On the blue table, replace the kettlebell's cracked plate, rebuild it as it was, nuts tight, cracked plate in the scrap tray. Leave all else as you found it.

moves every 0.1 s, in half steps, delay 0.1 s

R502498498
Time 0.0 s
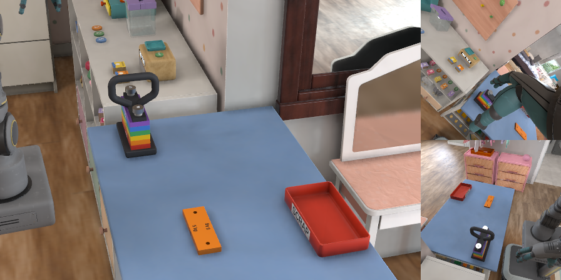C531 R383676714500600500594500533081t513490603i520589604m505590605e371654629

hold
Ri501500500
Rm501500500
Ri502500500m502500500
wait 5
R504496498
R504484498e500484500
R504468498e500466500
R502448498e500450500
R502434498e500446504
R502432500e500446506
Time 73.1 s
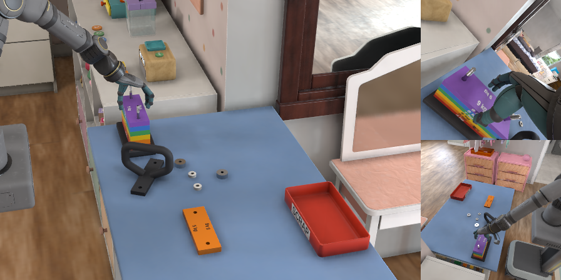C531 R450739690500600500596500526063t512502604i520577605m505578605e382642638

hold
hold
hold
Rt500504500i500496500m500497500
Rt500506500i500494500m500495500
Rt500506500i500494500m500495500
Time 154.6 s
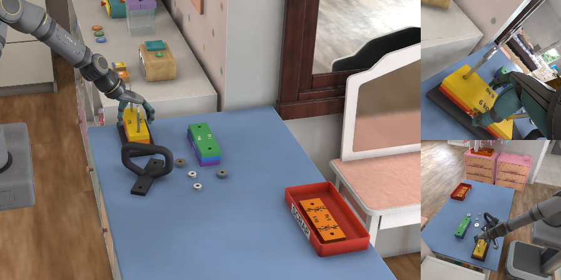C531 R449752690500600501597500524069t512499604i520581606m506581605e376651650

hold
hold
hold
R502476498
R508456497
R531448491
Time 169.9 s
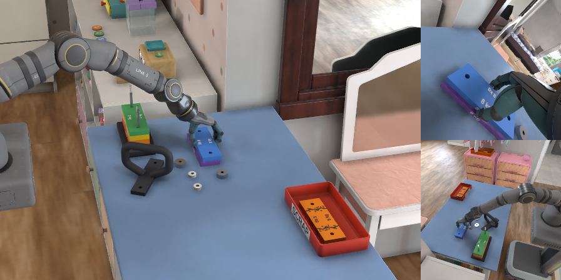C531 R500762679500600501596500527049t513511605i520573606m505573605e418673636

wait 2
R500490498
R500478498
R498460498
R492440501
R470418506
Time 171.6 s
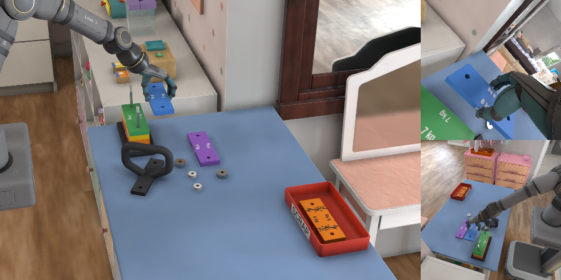C531 R464728687500600501596500527049t513511605i520573606m505573605e389641635

R413454517
R437486511e467486491
R458512507e482500503
R480520502e495506510
R492512501e499506508
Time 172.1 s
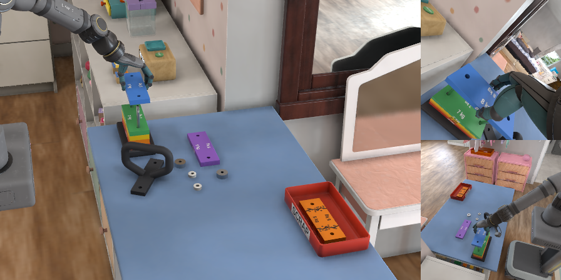C531 R450724690500600501596500526049t513511605i520573606m505573605e379635632

R498502498e500502504
Re502500502
hold
hold
hold
R500496498498500498500
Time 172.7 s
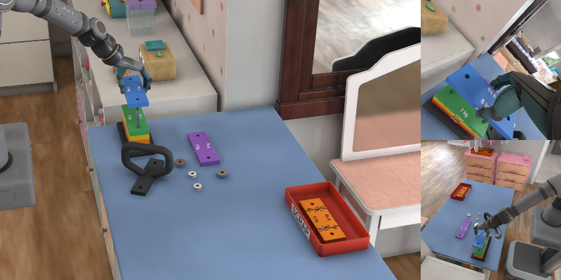C531 R449726690499600501596500526049t513511605i520573606m505573605e379636633

R500500498
R500504498
R500504498
R500504498
R500504498
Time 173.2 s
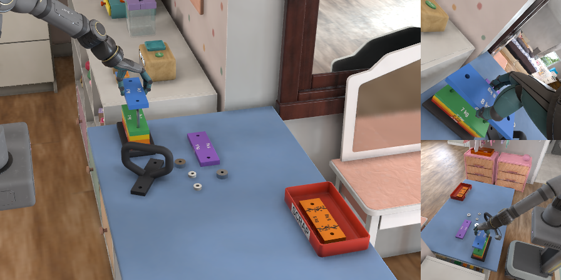C531 R449727690500600500596500526049t513511605i520573606m505573605e378637634

hold
hold
hold
hold
Rt504548478
R500494498
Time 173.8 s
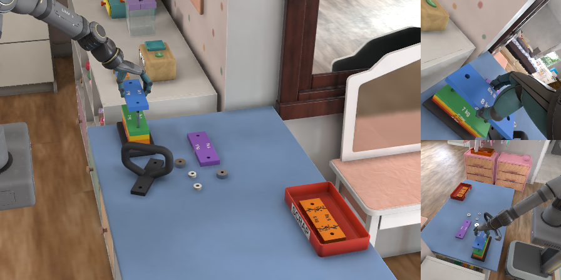C531 R449729690500600500596500526049t513511605i520573606m505573605e378637635

R500502498
R502510498
R502524498498500500500
R502532498
R500540498
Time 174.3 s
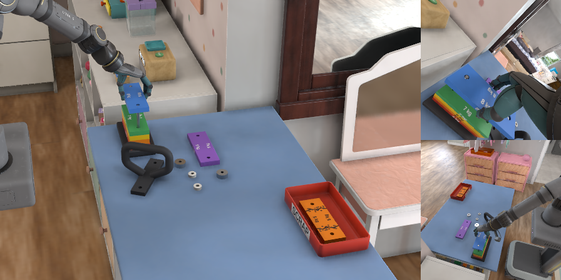C531 R449732690500600500596500526049t512511605i520572606m505573605e379638636

R500544498
R500544498
R502542498
R500532498
R500530498t503539487i499480497m500479495
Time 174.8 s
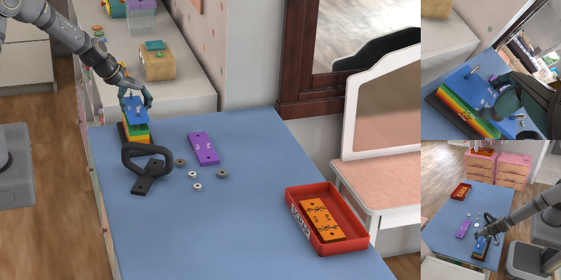C531 R449742691500600499596500526049t512511605i520572606m505573605e379643642

R500518498t500514498i500493500m500493499
R502508498t500499500i500501500m500501500
Rt500499500
Rt500499500i500502500m500502500
Rt500499499i500502500m500502500
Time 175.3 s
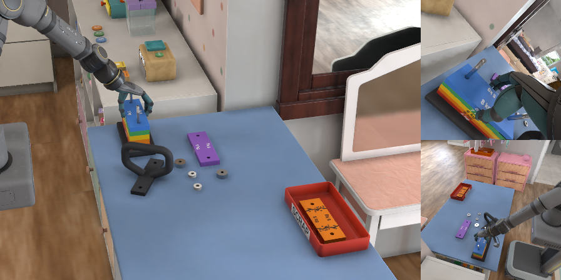C531 R449745691500600499596500526055t512507605i520574606m505575606e379646645

Rt500496499i500506500m500505500
Rt501488499i500510500m500510500
Rt501491500m500507500
Rt501496500i500503499m500502499
R500498498t500502501i500498500m500498500
Ri500497500m500496500
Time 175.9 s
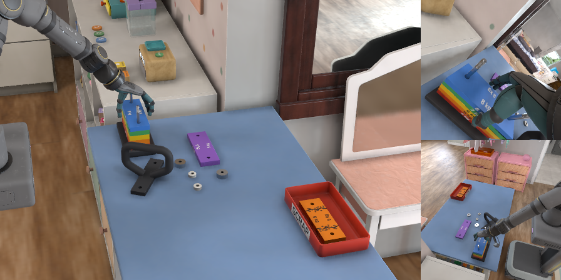C531 R449745690500600499596500526073t513498604i520584606m506583605e379646645

Ri500496500m500496500
Rt500501500i500496500
Ri500497500
hold
Ri500499500
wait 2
R502476498
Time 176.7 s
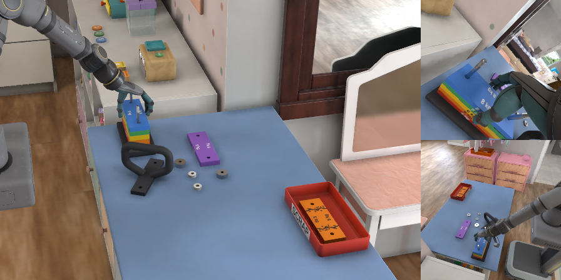C531 R449745690500600499596500526065t513501605i520578606m505578605e379646645

R506454498
R525438492
R549440486t500498500i500502500m500502500
R584466477
R612496473
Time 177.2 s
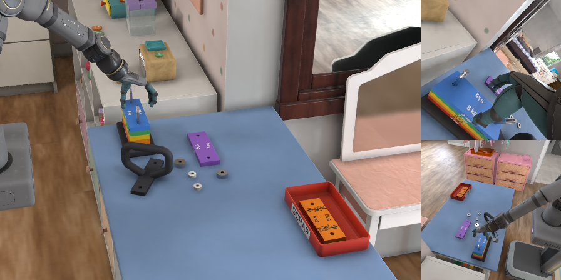C531 R454736689500600499596500526066t513500605i520579606m505579605e381642640

R630522467502500500500
R638534465
R639538463
R637542463
R630554465
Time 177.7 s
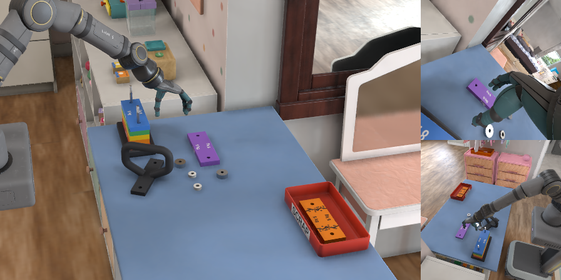C531 R480741683500600500596500526068t512499605i520580606m505580605e399648637

R616568470
R585578479
R553580486
R523560492
R508534497
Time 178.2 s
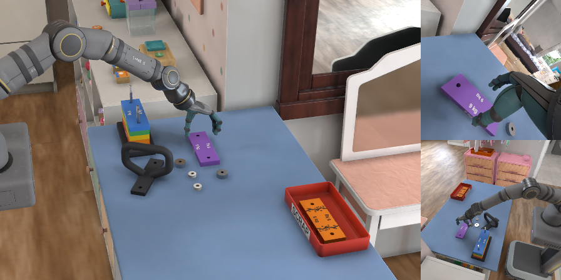C531 R499755678500600500596500526069t512499605i520580606m505580605e416665634

hold
hold
hold
R500514498t500502500i500498500m500498500
R500526500t500505501m500497500
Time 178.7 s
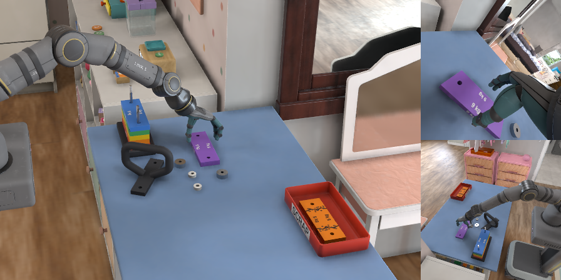C531 R499757678500600500596500526068t512499605i520580606m505580605e417669635

R500540500t501518501i500492501m500491500
R500544500t500503500i500499500m500498500
R500536498t501514499i500493500m500493499
Rt500491499i500503499m500504500
R502508500t500491499
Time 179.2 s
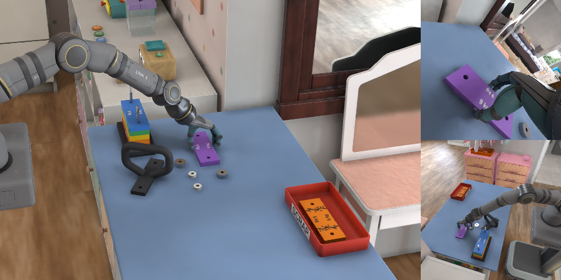C531 R499765678500600500596500526053t513508605i520574606m505574605e418674636

Rt500490499i500504500m500505501
Rt500496499i500502500m500502500
Rt500503500i500497500m500497500
Rt500506500m500495500
Rt500506500i500496500m500495500
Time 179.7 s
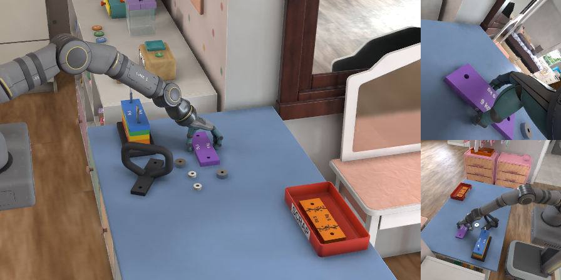C531 R499766679500600500596500526063t513501604i520576605m505577605e418675636

Rt500506500i500495500m500495500
Rt500506500m500495500
Rt500505500i500501500m500500499
Rt500510500i500496500m500496499
Rt502529495i499485499m500486497
Rt504545485i498475496m499476494
Rt505548481i498473495m499474493
Rt505549480i498472494m499473492
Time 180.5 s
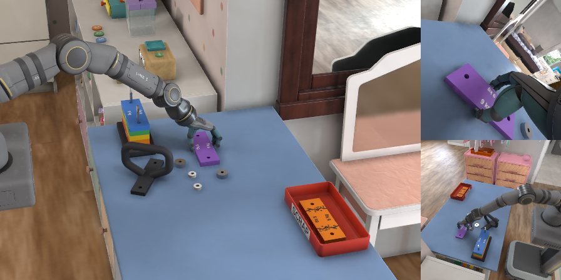C531 R499766679500600500596500526050t513509605i520571605m505571605e418675636

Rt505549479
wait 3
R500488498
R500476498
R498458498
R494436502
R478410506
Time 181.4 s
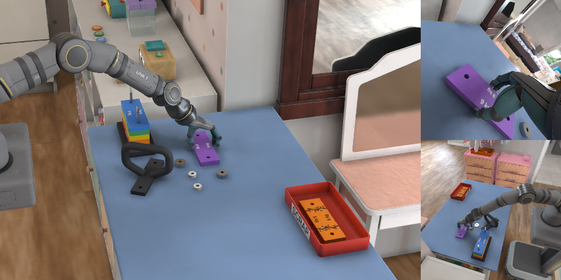C531 R499764678500600500596500526049t513510605i520571605m506571605e418673636

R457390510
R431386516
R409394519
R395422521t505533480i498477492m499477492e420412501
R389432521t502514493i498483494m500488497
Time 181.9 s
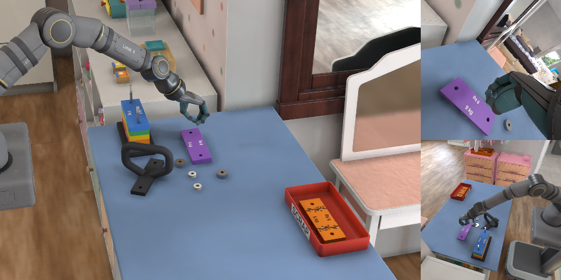C531 R490744681501600501596499527000t515547593i519551602m505548599e409656636

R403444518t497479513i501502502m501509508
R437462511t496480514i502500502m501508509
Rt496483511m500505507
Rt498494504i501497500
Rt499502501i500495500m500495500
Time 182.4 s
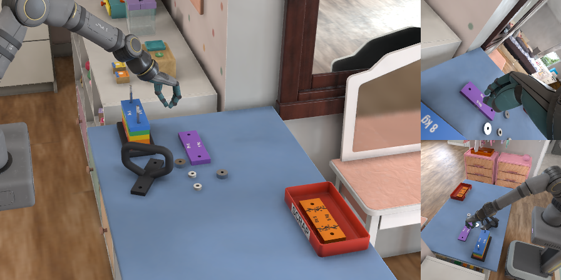C531 R473734685501600500596499527003t513535604i520553605m506547605e396644635

R502500498500500500500t500500501i500496500m500499500
R506504498t500490500i500504500m500510500
R512512495t500484500i500511500m500516500
R518520495t500480500i500516500m500519500
R521526492t500480500i500517500m500519500
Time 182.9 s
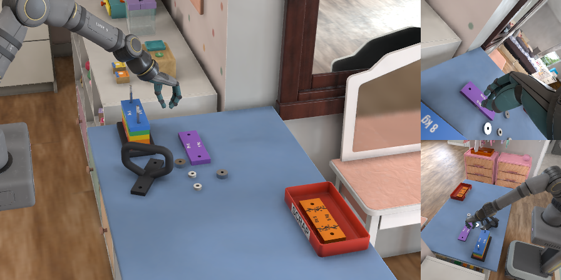C531 R474735685501600500596499526013t513528605i520554605m505553605e396645635

R527534492t500480500i500518500m500518500
R533542489t500483500i500515500m500515500
R541550487
R543552488
R545554486
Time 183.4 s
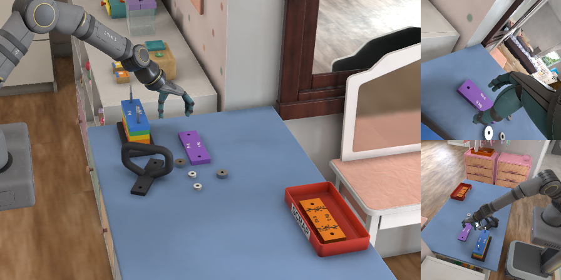C531 R479742683500600500596500527065t513500605i520578606m506578606e402650637

R543554486500498500500
R539550487
R535544489
R531538489
R527534492
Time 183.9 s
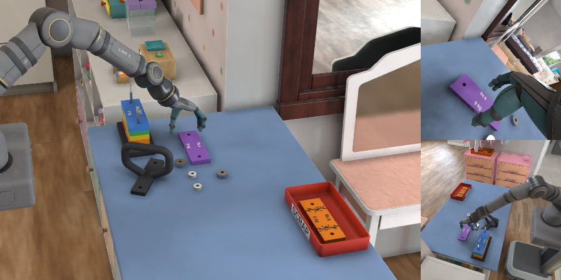C531 R488753681500600500596500527068t513498605i520579605m506579605e410659637

R521524492
R512514495
R506506498
hold
hold
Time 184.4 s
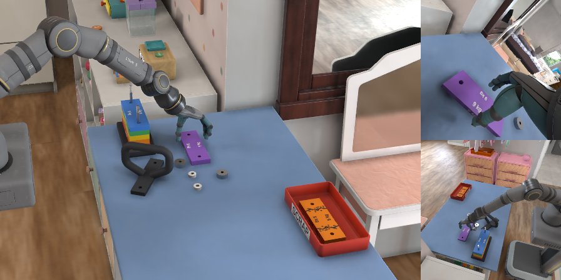C531 R492758680500600500596500527068t513498605i520579605m506579605e413664637

hold
R502512498500500502500t500502500i500498500m500499500
R506524498t500504500m500497499
R506540498t501521500i499490501m500489499
R504542500t500501500i500499500m500499500
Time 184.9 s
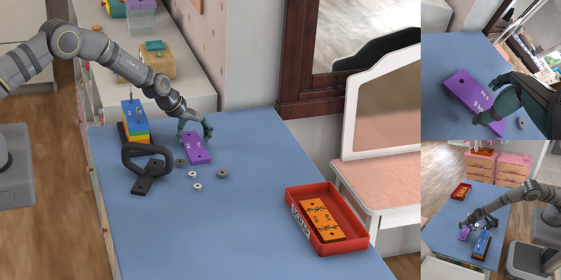C531 R492760680500600500596500527063t513502605i520577606m506577605e414666637

R502534498t500496499m500503500
R500520500i501504499
hold
Ri500501500
hold
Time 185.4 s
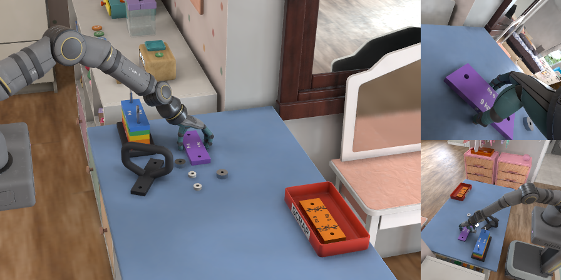C531 R492765680500600500596500527064t513501604i520577605m506578605e415670638

Rt500503500i500497500m500497500
Rt500506500i500495500m500495500
Rm500495500
Rt500505500i500495500m500495500
Rt500505500i499500500m500498500
Rt500501500m500500501
Rt501518498i499491500m500491499
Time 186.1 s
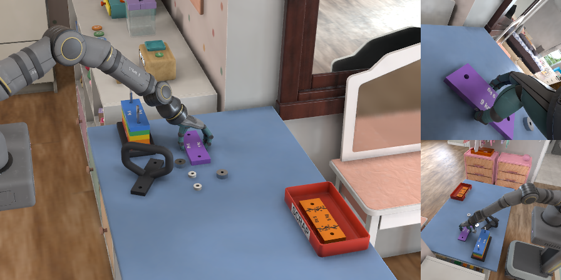C531 R493766680500600500596500527054t513507604i520574605m506574605e415670638

Rt503537491i499480498m499481496
Rt505549481i499472495m499474492
hold
Rt505549480i498472494m499473492
hold
Rt505549479
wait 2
R500488498
R500476498
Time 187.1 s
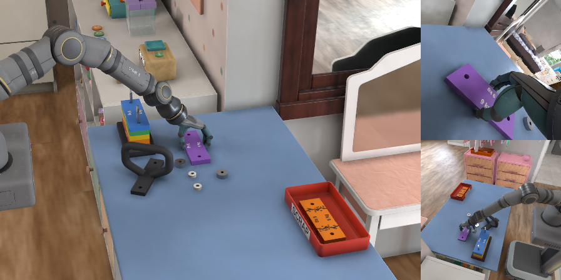C531 R492765680499600500596501527049t513510605i520571605m505572605e415670638

R498452498
R494424500
R478396504
R459374509
R431372516
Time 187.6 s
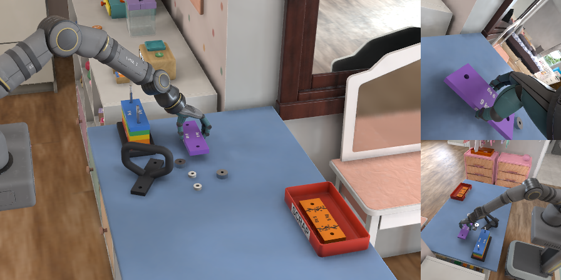C531 R491755680499600500596501527049t513510605i520571605m505571605e413664637

R409378521500502500500
R394394525
R386402525
R382408526500502500500
R382412526
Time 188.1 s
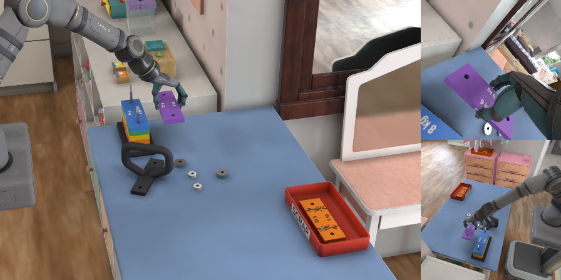C531 R472733685500600500596500527049t513510605i520571605m505571605e397645635

R390424523
R401440520
R427476514
R451506510500502500500
R476518504
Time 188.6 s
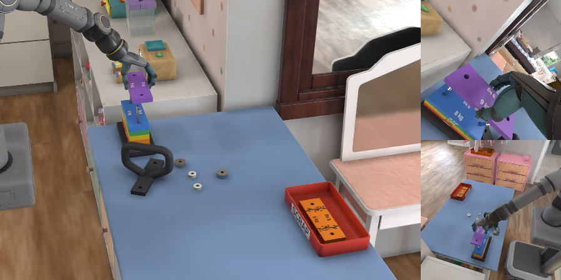C531 R452722690500600500597500526049t513510605i520571605m505571605e382635631

R490514503
hold
hold
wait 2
R500500496
R500506496500498500500
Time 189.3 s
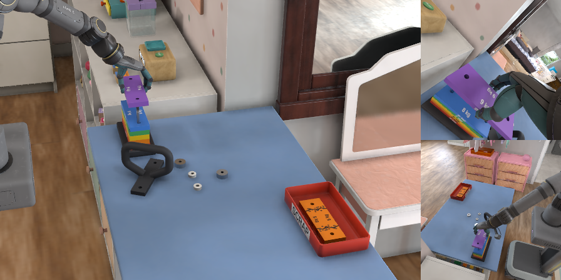C531 R450725691500600500597500525049t513510605i520571605m505571605e380636632

R500510496
R500510498
R500504498
hold
hold
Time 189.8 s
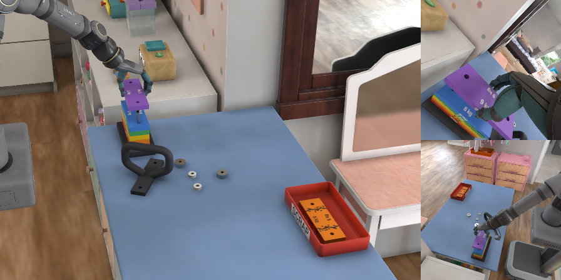C531 R450728690500600500597500526049t513510605i520571605m505571605e380637634

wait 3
Rt504549479
hold
R500492496
hold
hold
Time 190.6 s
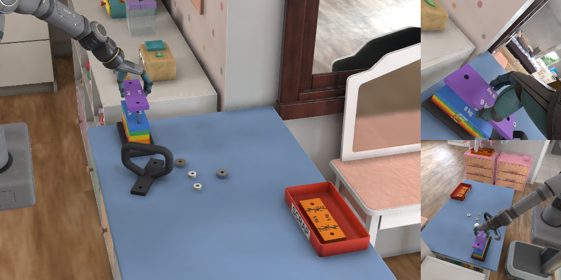C531 R450729690500600500597500526049t512510605i520571605m505571605e380637634

hold
R500502500
R500512500498502500500
R498526500
R500534498
R500540498
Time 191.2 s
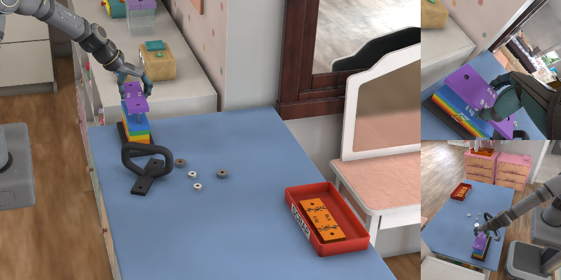C531 R450731690500600499597501525049t512510605i520571605m505572605e380638635

R500540496
R500534498
R500530498t503539487i499479496m500479494
R500518498t500514499i500493500m500493499
Rt500499500i500501500m500501500
